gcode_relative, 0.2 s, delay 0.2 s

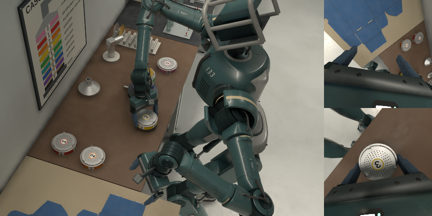R 333 -6 801, -18 20 -96, 75 66 0, 96. L 335 447 1014, 36 -8 -93, 45 -86 25, 110. Base. Camera 344 1127 2141, -4 -67 -74, -100 -3 9

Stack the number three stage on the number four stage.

T1 G91 G1 X10.9 Y-23.3 Z38.3 A0.0 B-0.2 C6.2 S88.0
